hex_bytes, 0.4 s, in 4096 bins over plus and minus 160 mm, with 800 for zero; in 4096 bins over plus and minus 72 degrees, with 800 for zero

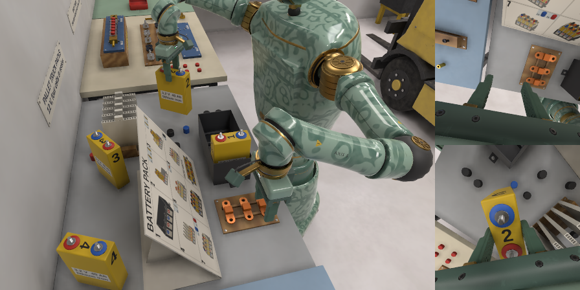R -155 553 968, 0 100 0, -38 0 -92, 46. L 108 555 407, -1 100 0, -23 0 97, 51. Base. Camera 772, 1 68 74, 100 -1 0

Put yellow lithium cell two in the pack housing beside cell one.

BA99CD5B47FB801C9AAD7800800800800800800899800800800
